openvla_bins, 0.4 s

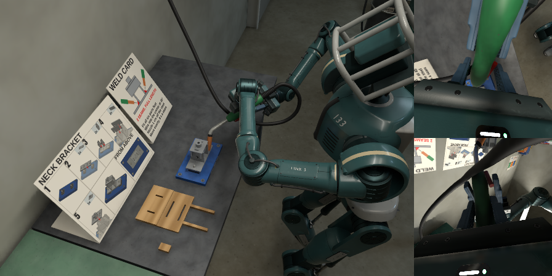R 159 -122 1425, -80 32 -51, 52 79 -32, 33. L 122 -93 1427, -5 35 93, 53 80 -27, 49. Base. Camera 1117, -2 -69 -72

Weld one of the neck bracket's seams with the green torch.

127 128 129 128 128 128 56 127 128 129 128 128 128 82 128 128 128
